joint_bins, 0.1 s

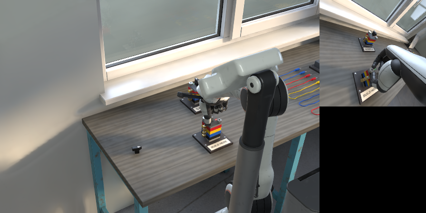R joints 17 -3 128 -51 29 54, 537 -198 94, 2 -4 -100, 72 -69 4, 1, tips 17 50 153, 26 81 156, 9 64 98, -14 59 88, -30 58 79. Torso joints 348. Base. Camera -515 641 1128, 70 -41 -59, -50 -86 0

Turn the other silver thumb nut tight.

128 128 128 128 128 128 18 128 125 128 128 130 128 128 128 128 128 128 128 128 128 128 128 128 128 128
